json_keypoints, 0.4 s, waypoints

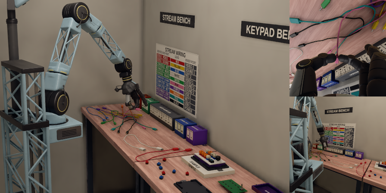R 646 79 112, 20 -18 -96, 88 47 9, 4, tips 0 -16 158, 30 91 178, 0 11 160, -30 90 178. Base. Camera -902 -2157 818, 57 79 -23, 81 -59 1
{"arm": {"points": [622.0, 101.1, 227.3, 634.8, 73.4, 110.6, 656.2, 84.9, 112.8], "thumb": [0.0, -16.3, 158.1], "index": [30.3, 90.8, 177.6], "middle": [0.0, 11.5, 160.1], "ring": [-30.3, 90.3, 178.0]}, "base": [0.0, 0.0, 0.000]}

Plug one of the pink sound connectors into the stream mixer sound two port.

{"arm": {"points": [654.4, 106.9, 222.9, 665.2, 78.0, 106.5, 681.7, 89.3, 107.0], "thumb": [0.0, -8.3, 153.1], "index": [30.3, 93.1, 177.2], "middle": [0.0, -0.5, 153.9], "ring": [-30.3, 93.3, 177.0]}, "base": [-0.1, 0.0, 0.000]}
